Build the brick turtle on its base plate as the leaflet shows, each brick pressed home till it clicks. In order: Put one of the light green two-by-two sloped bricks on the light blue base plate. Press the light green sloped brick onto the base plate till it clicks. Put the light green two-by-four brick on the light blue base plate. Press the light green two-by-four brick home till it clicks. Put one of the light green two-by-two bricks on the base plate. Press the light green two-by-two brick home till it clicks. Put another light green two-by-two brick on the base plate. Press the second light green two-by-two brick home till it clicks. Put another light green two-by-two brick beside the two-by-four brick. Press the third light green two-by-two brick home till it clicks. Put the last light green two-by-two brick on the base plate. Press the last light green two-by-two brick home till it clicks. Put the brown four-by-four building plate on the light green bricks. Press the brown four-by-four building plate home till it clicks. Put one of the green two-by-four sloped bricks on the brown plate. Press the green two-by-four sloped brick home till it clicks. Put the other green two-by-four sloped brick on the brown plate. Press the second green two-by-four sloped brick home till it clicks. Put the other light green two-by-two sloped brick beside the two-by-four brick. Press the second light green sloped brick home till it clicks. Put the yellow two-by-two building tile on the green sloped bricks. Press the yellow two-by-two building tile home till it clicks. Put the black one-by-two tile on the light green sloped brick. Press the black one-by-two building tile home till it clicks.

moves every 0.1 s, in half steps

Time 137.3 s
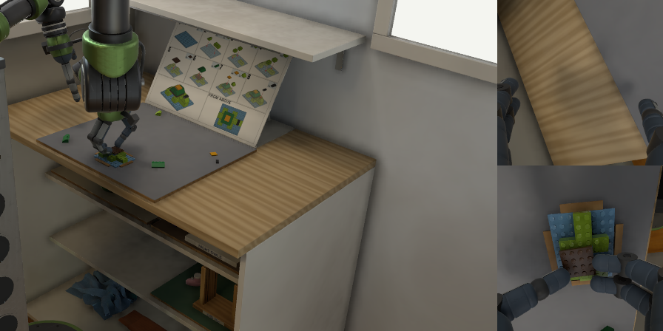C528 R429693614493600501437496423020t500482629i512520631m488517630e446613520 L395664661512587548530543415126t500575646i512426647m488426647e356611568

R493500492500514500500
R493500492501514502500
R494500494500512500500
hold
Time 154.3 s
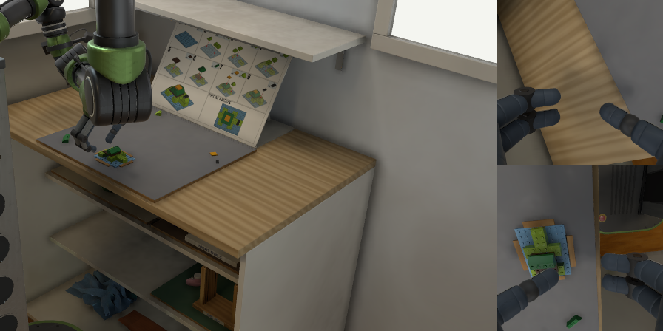C528 R424685600493600504437499422041t500470630i512528631m488528631e451612506 L395664661512587548530543415037t500528630i512473631m488473630e356611568

R499500498499500503500t500488511i500512511m500512511
Rt500486515i500516516m500516516
hold
R500504500500500500500t500494506
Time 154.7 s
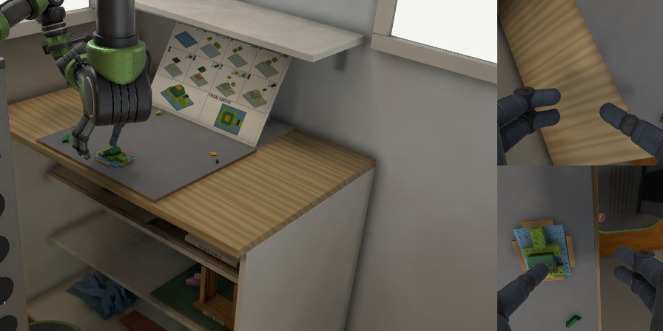C528 R424685600492600504437498422072t500456644i512545646m488545646e451612506 L395664661512587548530543415037t500528630i512473631m488473630e356611568

R500508500
R499514498
R499520498
R499524498
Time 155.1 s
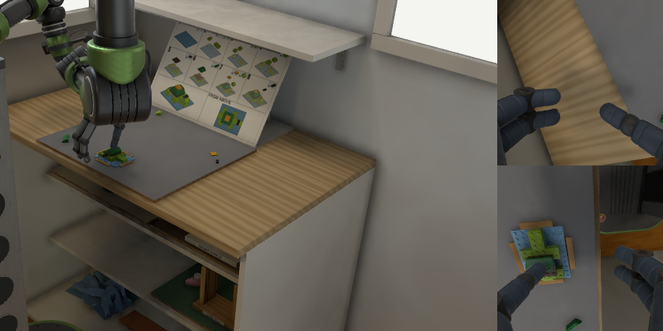C528 R424686600492600504437498422074t500454645i512545647m488545647e451612507 L395664661512587548530543415037t500528630i512473631m488473630e356611568

R499526498
R500532496
R500534496
R500534496
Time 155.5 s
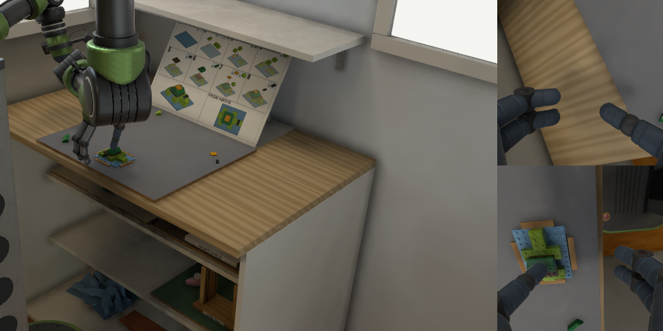C528 R424687601494600507437502423073t500455644i512545647m488545647e451612507 L395664661512586549530544415037t500528630i512473631m488473630e356611568

Rt500498502
hold
Rt500497503
R500520496
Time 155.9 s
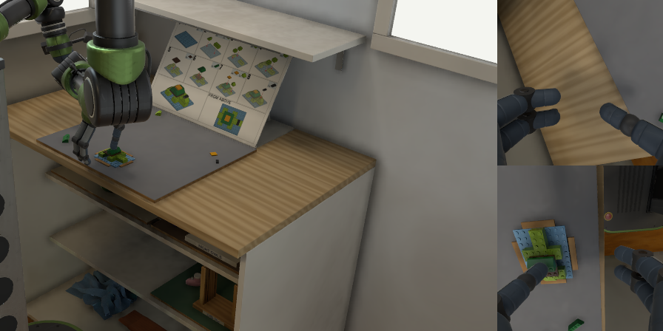C528 R424688601495599509437504423072t500456644i512545647m488545647e451612507 L395664661512586549530544415037t500528630i512473631m488473630e356611568

R500510496t500496503
R500500496
R501492497t500496502
R503484501
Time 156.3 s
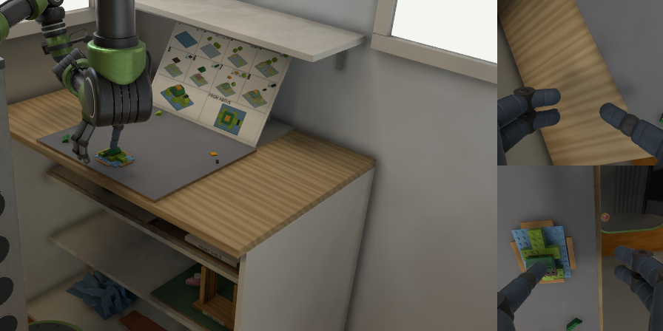C528 R424687600494600507437502422074t500454647i512545647m488545647e451612506 L395664661512587549530543415037t500528630i512473631m488473630e356611568

R505476504
R511468510t500497500
R513468513t500498499
R512476512t500501498
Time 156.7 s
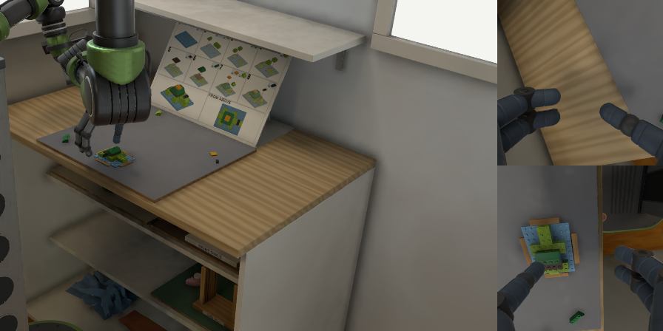C528 R425682602492600504437498422077t500451647i512545647m488545647e451612507 L395664661512587548530543415037t500528630i512473631m488473630e356611568

R507486508t500502499
Rt500502499
hold
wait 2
R493512488
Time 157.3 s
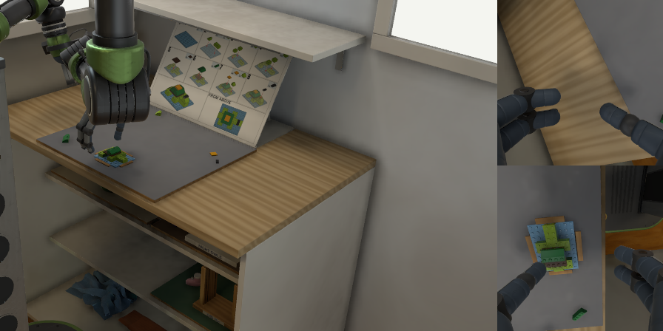C528 R426681603492600504437498422074t500454646i512545647m488545647e450612507 L395664661512587548530543415037t500528630i512473631m488473630e356611568

R486524480
R487528478
R491526485
R496522493
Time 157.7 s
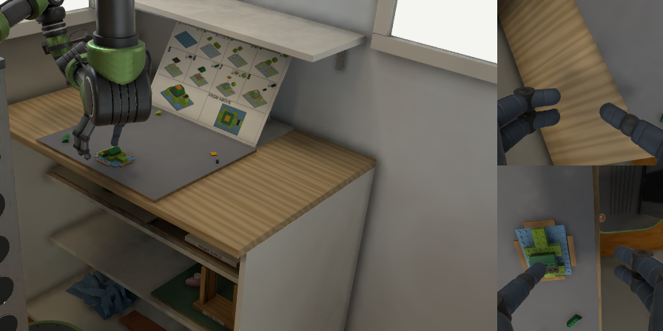C528 R424685600492600504437498422074t500454646i512545647m488545647e451612506 L395664661512587548530543415037t500528630i512473631m488473630e356611568

R499522498
R499524498
R499526498
R498530497
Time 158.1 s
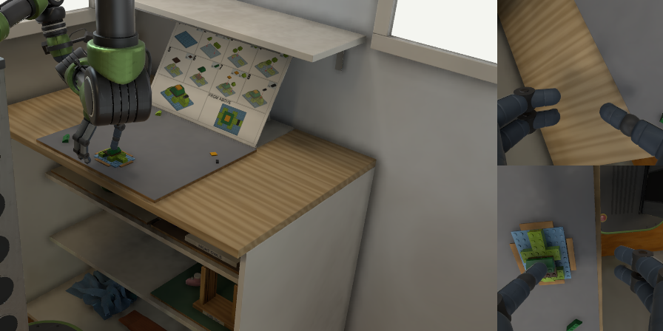C528 R424687600493600505437499422073t500455645i512545647m488545647e451612507 L395664661512587548530543415037t500528630i512473631m488473630e356611568

R498534497
R499534498
hold
Rt500498502
